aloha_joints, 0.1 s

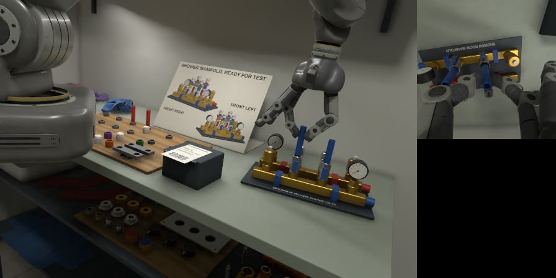R joints 21 36 27 90 -34 71 -137, 645 -4 165, -4 5 -100, -60 80 6, 9, tips 0 -17 175, 30 103 174, 0 15 177, -30 99 175. Torso joints 755. Camera 172 -561 330, 36 88 -30, 93 -34 12
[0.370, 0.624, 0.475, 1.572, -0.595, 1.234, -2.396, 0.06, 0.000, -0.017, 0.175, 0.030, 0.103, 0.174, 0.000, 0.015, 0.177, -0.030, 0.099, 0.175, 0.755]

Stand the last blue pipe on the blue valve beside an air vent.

[0.369, 0.630, 0.473, 1.576, -0.594, 1.221, -2.389, 0.00, 0.000, -0.006, 0.171, 0.030, 0.108, 0.170, 0.000, -0.003, 0.170, -0.030, 0.099, 0.175, 0.755]
